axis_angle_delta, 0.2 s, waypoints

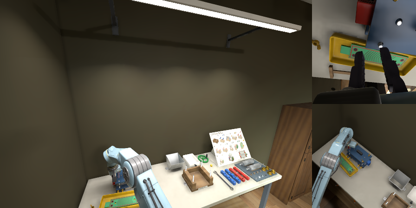R 689 265 119, 2 0 -100, 39 -92 1, 24. Base. Camera 30 158 773, 94 -27 -21, -28 -96 0

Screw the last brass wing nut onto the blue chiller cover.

position: -2.5 4.6 -1.7; rotation: -0.03 0.05 1.00 12.0
base: 0.0 0.0 0.0
